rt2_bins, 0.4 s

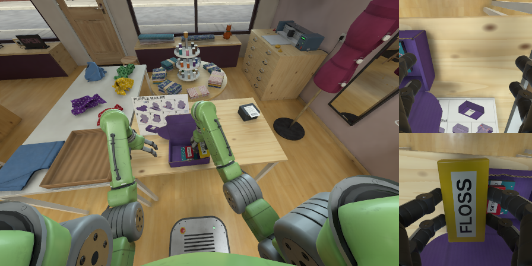R 473 -48 175, 0 -1 -100, -13 99 -1, 46, tips 18 -31 146, 18 30 146, -18 31 146, -18 -31 146. L 450 256 195, 10 0 -100, 0 100 0, 117, tips 19 67 147, 18 -66 147, -18 -66 147, -18 67 147. Base. Camera 107 -5 776, 61 -4 -79, -7 -100 0

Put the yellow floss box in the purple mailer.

0 153 179 92 127 129 116 192 128 128 128 128 128 128 128 128 128 128 128 128 128 128 128 128 128 128 19 128 128 128 128 128 128 128 128 128 128 128 128 128 128 128
